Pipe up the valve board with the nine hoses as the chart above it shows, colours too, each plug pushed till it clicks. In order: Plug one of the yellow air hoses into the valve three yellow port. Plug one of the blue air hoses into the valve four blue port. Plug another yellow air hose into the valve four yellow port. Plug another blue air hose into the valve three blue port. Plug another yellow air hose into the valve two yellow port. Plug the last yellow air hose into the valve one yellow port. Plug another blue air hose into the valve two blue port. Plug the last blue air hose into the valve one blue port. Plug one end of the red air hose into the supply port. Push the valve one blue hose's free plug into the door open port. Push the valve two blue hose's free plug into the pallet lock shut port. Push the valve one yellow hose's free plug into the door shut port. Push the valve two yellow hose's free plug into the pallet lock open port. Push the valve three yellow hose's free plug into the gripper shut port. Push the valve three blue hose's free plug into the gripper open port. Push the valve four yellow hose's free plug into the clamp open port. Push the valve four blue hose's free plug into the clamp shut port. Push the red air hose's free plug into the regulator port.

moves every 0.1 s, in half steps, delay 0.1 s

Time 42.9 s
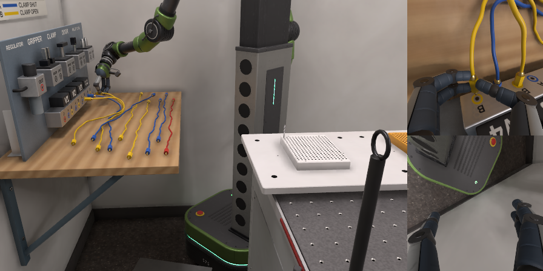C522 R582679682463592515411460522126t500425646i512574647m488574647e596536669 L373608661482594472484469406005t500509626i512487631m488488631e452531646

L482498497500502503500
L478498497
L479498495
L481498496
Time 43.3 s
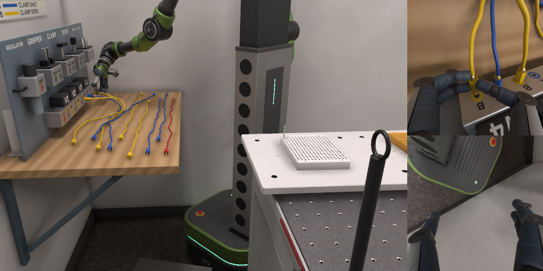C522 R582679682463592515411460522126t500425646i512574647m488574647e596536669 L370608661481594472484469406005t500509626i512487631m488488631e450530647

L482498497
L484498498
L484498498t500488492i500513492m500514491
L481498499t500486491i500515491m500516490
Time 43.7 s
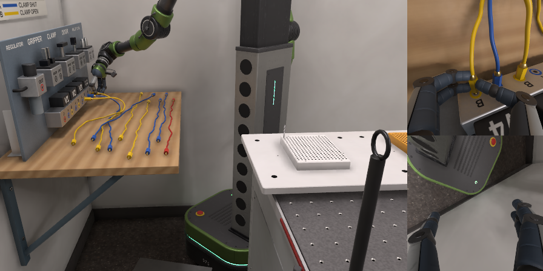C522 R582679682463592515411460522126t500425646i512574647m488574647e596536669 L368608660481594472484469406005t500509626i512487631m488487631e447528648

L481498499t500484489i500516490m500517489
L478498499
L477498498
L474498499i500517490
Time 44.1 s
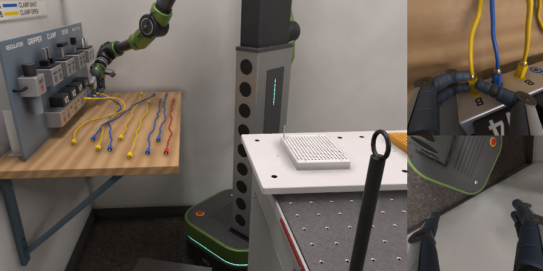C522 R583679682462592515411460522126t500425646i512574647m488574647e596536669 L367608660481594472484468407004t500508625i512486631m488487631e445526649

L474498499
hold
hold
L487498501
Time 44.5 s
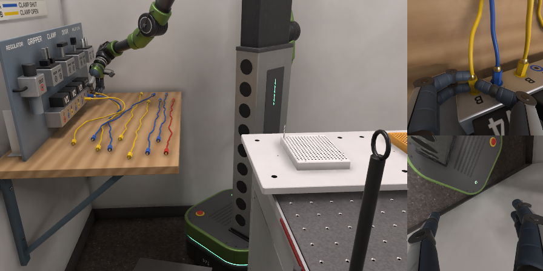C522 R583679682462591515411460522126t500425646i512574647m488574647e596536669 L366608660481594472484468407004t500508625i512486631m488487631e444525649

L496498502
L503498502
L509498501
L509498501
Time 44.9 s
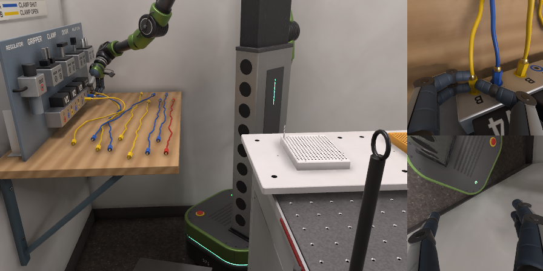C522 R582679682463592515411460522126t500425646i512574647m488574647e596536669 L366608660481594472484469406004t500508625i512487631m488487631e446527648

hold
Lt500486491i500515491m500516490
Lt500485489i500517489m500518488
Lm500518489
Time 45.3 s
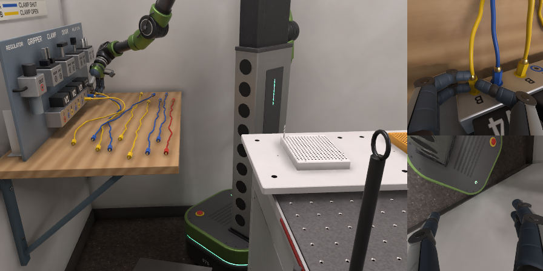C522 R582679682463592515411460522126t500425646i512574647m488574647e596536669 L366607660481594472484469406004t500509626i512487631m488487631e446527648

Lt500484489
Lt500487492i500514491m500515491
L503498500t500489494i500512493m500513492
Lt500491495i500511493m500512493
L501498498t500498499i500505496m500506496
Lt500506502i500499498m500499498
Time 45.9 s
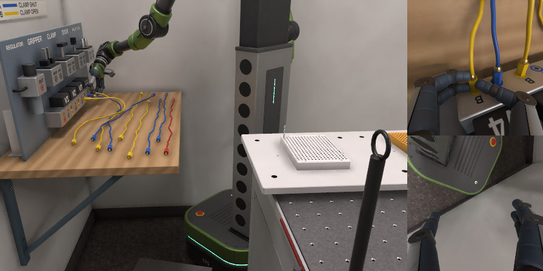C522 R582679682463592515411460522126t500425646i512574647m488574647e596536669 L366607660481594472484469406005t500509626i512487631m488487632e446527648

Lt500509503i500497499m500496499
Lt500509504i500496500
Lt500507503m500497500
L505488503t500502501
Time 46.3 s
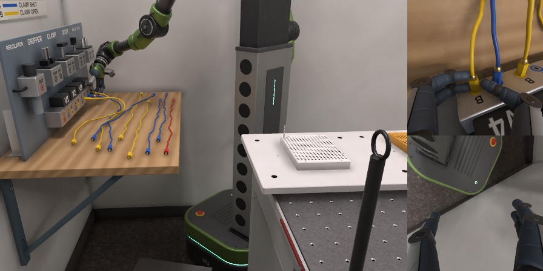C522 R582679682463592515411460522126t500425646i512574647m488574647e596536669 L366607660481594472484469406018t500518630i512483631m488484631e446527648

L513470509501502498500i500500499
L525462520501510498500t500501500i500498500m500497500
L541470529504520498500m500498500
L553486536505532496500m500498500
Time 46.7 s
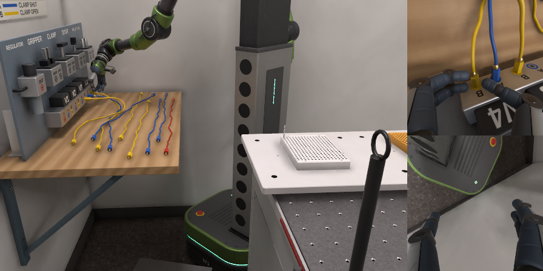C522 R582679682463592515411460522126t500425646i512574647m488574647e596536669 L369603663481594474479470407021t500520630i512482631m488481631e452531646

L561498539508540496500
L561504541509544494500
L563508542509546494500
L563508542509546494500
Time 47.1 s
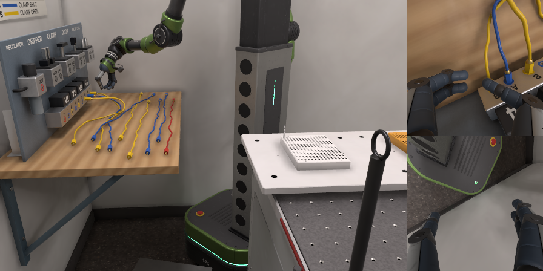C522 R582679682463592515411460522126t500425646i512574647m488574647e596536669 L380603670478596483456475414022t500520630i512481631m488481631e464537641

L563510542509546494500
L563508542509546494500
L561508541509546494500
L564508541509546494500
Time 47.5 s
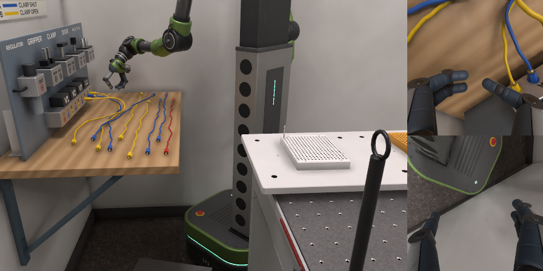C522 R582679682463592515411460522126t500425646i512574647m488574647e596536669 L390605678479598494434481428022t500520630i512481631m488481631e475541634

L563510540509546494500
L563510542509546494500
L561510541510546493500
L560510543510546493500
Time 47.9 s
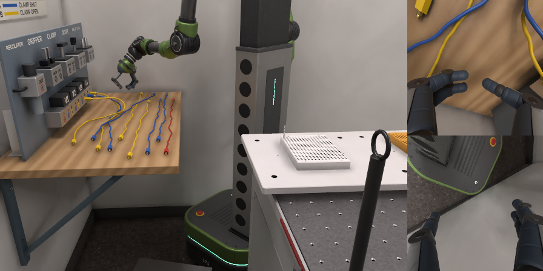C522 R582679682463592515411460522126t500425646i512574647m488574647e596536669 L401607685482598504416487447022t500520630i512481631m488481631e482543628

L560510543512546494500
L560510543511546495500
L561510541509546494500
L560508543509546494500
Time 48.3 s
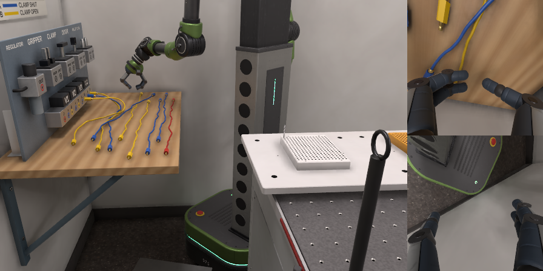C522 R582679682463592515411460522126t500425646i512574647m488574647e596536669 L411608692488598513405492471022t500520630i512481631m488481631e488544623

L561510541510546493500
L560510543510546493500
L560510543510546493500
L559508542511544495500
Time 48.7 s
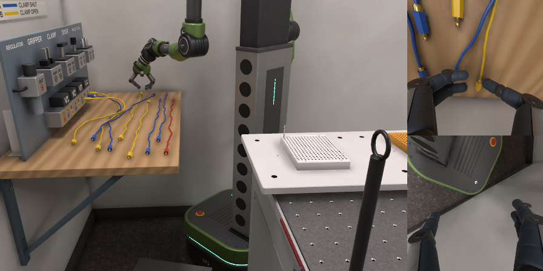C522 R582679682463592515411460522126t500425646i512574647m488574647e596536669 L422610700497598520400497498022t500520630i512481631m488481631e491544619

L555508539509542494500
L547508534508534496500
L534504524505526496500
L521504515504516498500
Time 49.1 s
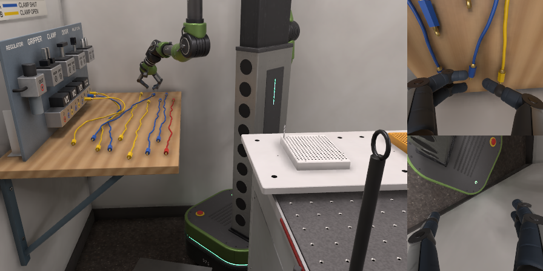C522 R582679682463592515411460522126t500425646i512574647m488574647e596536669 L431611706504597524402499519022t500520630i512481631m488481631e492544617

hold
hold
L501500498501500498500
hold
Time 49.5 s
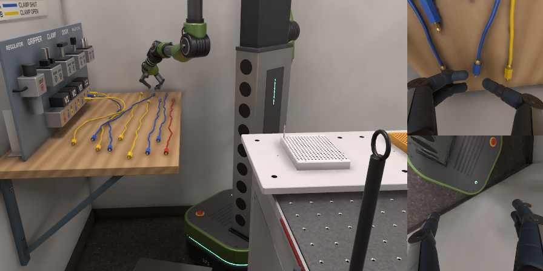C522 R582679682463592515411460522126t500425646i512574647m488574647e596536669 L432612707505597525403500522022t500520630i512481631m488481631e492544617

hold
L498522499
L497542500500502500500
L494550501
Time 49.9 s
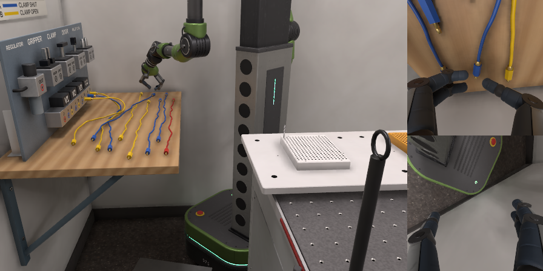C522 R582679682463592515411460522126t500425646i512574647m488574647e596536669 L432615706506597525403500523022t500520630i512481631m488481631e492544618

L496540499
L497532500
L500526500
L501518498
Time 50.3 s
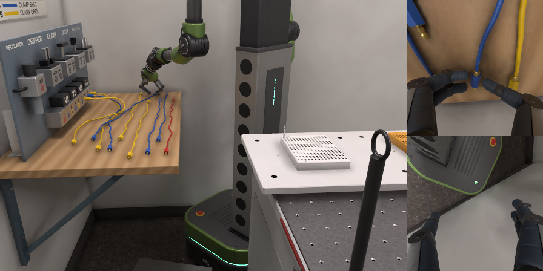C522 R582679682463592515411460522126t500425646i512574647m488574647e596536669 L431621707506597525403500523022t500520630i512481631m488481631e490544619

L501510498
hold
Lt500495499i500504500m500504500
Lm500505500
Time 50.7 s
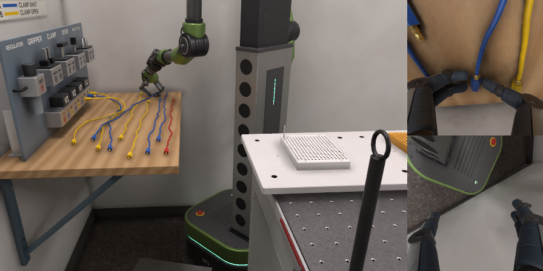C522 R582679682463592515411460522126t500425646i512574647m488574647e596536669 L431622707506597525403500523020t500519630i512482630m488481631e490544620

Lt500495500i500504501m500505500
Lt500495500i500504501m500505500
Lt500495500i500504501m500505500
Lt500499500i500499501m500501500
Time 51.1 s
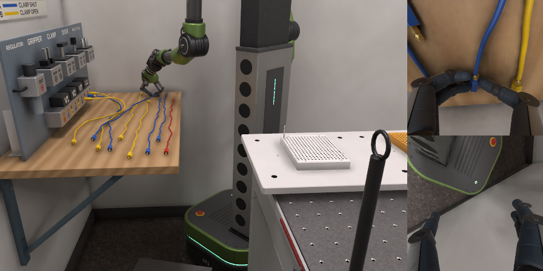C522 R582679682463592515411460522126t500425646i512574647m488574647e596536669 L431622707506597525403500523010t500514630i512486630m488486631e490544620

Lt500493495i500505498m500506497
Lt500485488i500510494m500512492
L500500500t500480484i500515491m500516489
L500494500i500516491m500516490
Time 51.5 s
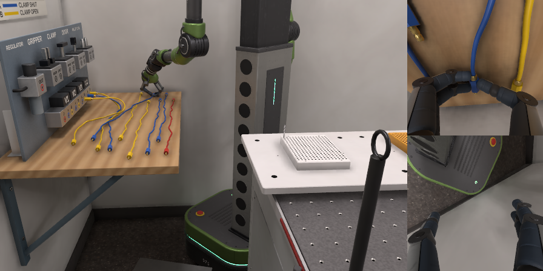C522 R582679682463592515411460522126t500425646i512574647m488574647e596536669 L431622707506597525403500523005t500509625i512486630m488487631e490544620

L500486500t500484490
L500472500t500488493i500513493m500514492
L501458498t500490495i500511494m500512493
L501452498
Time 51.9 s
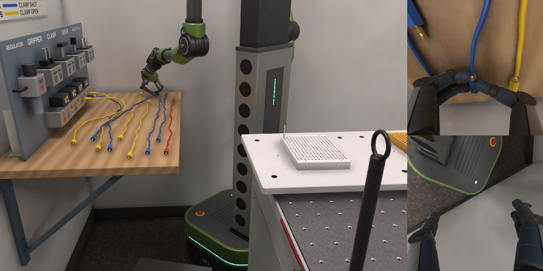C522 R582679682463592515411460522126t500425646i512574647m488574647e596536669 L431618707506597525403500523005t500509625i512487631m488487631e491544619

L501454498
L500468500
hold
hold
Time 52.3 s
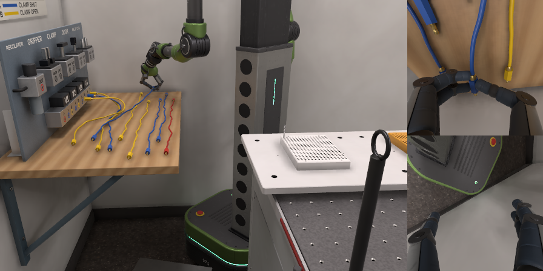C522 R582679682463592515411460522126t500425646i512574647m488574647e596536669 L431612707506597525403500523005t500509626i512487631m488487631e492544618

hold
L495484487501490498500
L488468472502480497500
L481450454503466495500
L478440445503460495500
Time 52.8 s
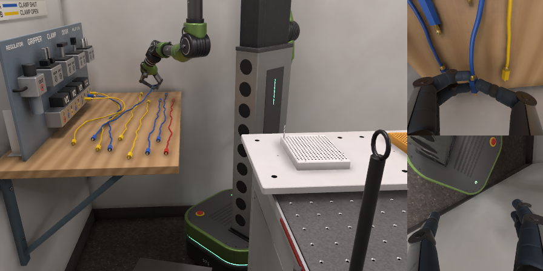C522 R582679682463592515411460522126t500425646i512574647m488574647e596536669 L430609704505596526401501516005t500509626i512487631m488487631e493544615

L474434440503454495500
L473436439503454492500t500488493i500513493m500514492
L471440437503452492500t500486491i500515491m500515491
L469446436503454492500t500485489i500516490m500517489
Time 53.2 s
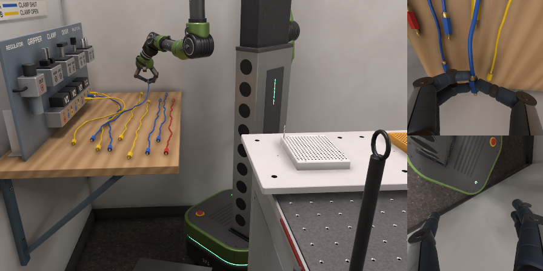C522 R582679682463592515411460522126t500425646i512574647m488574647e596536669 L425598694502596530401505490004t500509626i512487631m488487631e496544612

L466456434502454494500
L466464431502454494500t500485489
L462472429502452494500
L461480428503452492500
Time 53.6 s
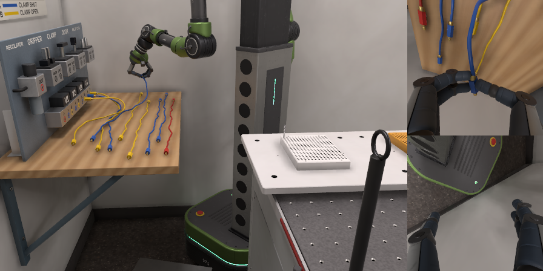C522 R582679682463592515411460522126t500425646i512574647m488574647e596536669 L419591683497595531407509464004t500508625i512487631m488487631e498543612

L456488427503452492500
L455494426503454492500t500486491i500515491m500516490
L453500425502454494500t500488493i500513492m500514492
L454504423502454494500
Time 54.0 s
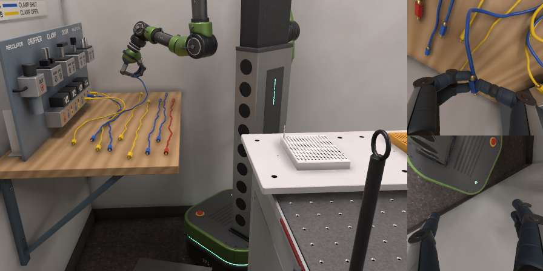C522 R582679682463592515411460522126t500425646i512574647m488574647e596536669 L411589671493594532421514440004t500508625i512487631m488487631e498544613

L454504423502452494500
L453504422502452494500t500489493
L454506420502452494500t500490494i500512493m500513492
L452508419502454494500
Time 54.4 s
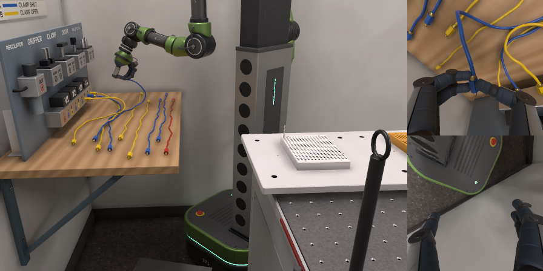C522 R582679682463592515411460522126t500425646i512574647m488574647e596536669 L403590658488594531441518421004t500509626i512487631m488487631e496544616

L447518416503454495500t500488492i500513492m500514491
L443530411502454494500t500489493m500514492
L439546410502458494500t500487492i500514492m500515491
L437560409502462494500t500485490i500516490m500517490
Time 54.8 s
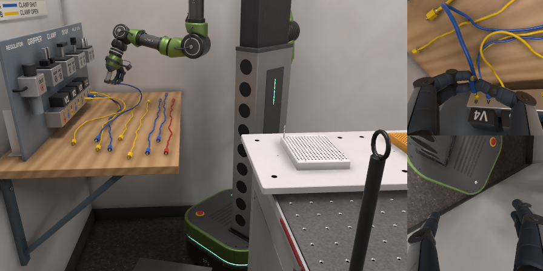C522 R582679682463592515411460522126t500425646i512574647m488574647e596536669 L393593643483594529465522409004t500509626i512487631m488487631e490544619

L435572412502468497500t500484489m500517489
L438576419501474498500
L437556440498482499500
L442532464498490499500
